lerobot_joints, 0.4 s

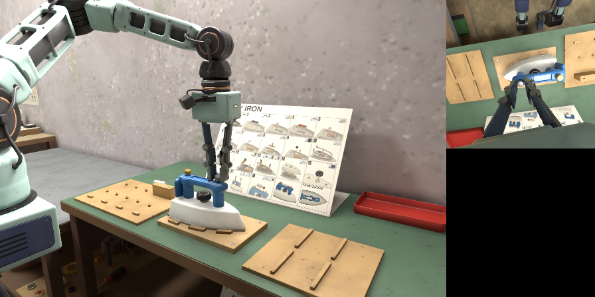R joints -33 53 -83 112 56 72 101, 429 -180 985, 0 0 -100, -15 99 0, 21. Torso joints 368. Base. Camera -101 -629 1204, 75 62 -23, 63 -78 -2
{"j1.pos": -33.1, "j2.pos": 52.7, "j3.pos": -83.0, "j4.pos": 111.8, "j5.pos": 56.3, "j6.pos": 71.8, "j7.pos": 100.8, "grip.pos": 15, "t1.pos": 368.1, "forward.pos": 0.0, "left.pos": 0.0, "turn_left.pos": 0.0}

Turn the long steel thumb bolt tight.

{"j1.pos": -31.1, "j2.pos": 43.7, "j3.pos": -75.3, "j4.pos": 111.9, "j5.pos": 47.8, "j6.pos": 64.5, "j7.pos": 58.6, "grip.pos": 15, "t1.pos": 369.1, "forward.pos": 0.0, "left.pos": -0.1, "turn_left.pos": 0.0}
